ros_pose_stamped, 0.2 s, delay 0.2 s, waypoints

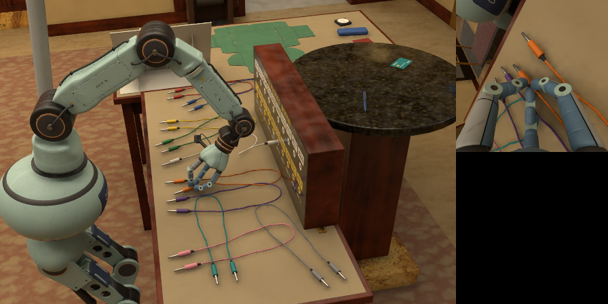R 358 -85 21, -62 -10 -78, 77 12 -63, 6, tips 0 -16 146, 8 1 144, -8 1 144. Base. Camera 280 -1403 1085, 11 80 -58, 98 -17 -4
pose: {position: {x: 0.3580, y: -0.0852, z: 0.0209}, orientation: {x: -0.613, y: -0.716, z: 0.253, w: 0.217}}
gripper: {position: 0.0058}
thumb: {thumb_x: 0.0000, thumb_y: -0.0163, thumb_z: 0.1461}
index: {index_x: 0.0078, index_y: 0.0010, index_z: 0.1442}
middle: {middle_x: -0.0084, middle_y: 0.0012, middle_z: 0.1444}
base: {forward: 0.0000, left: 0.0000, turn_left: 0.000}

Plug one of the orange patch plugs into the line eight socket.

pose: {position: {x: 0.3689, y: -0.0957, z: 0.0857}, orientation: {x: -0.736, y: -0.585, z: 0.244, w: 0.238}}
gripper: {position: 0.0016}
thumb: {thumb_x: 0.0000, thumb_y: -0.0147, thumb_z: 0.1456}
index: {index_x: -0.0061, index_y: -0.0019, index_z: 0.1366}
middle: {middle_x: 0.0059, middle_y: -0.0018, middle_z: 0.1367}
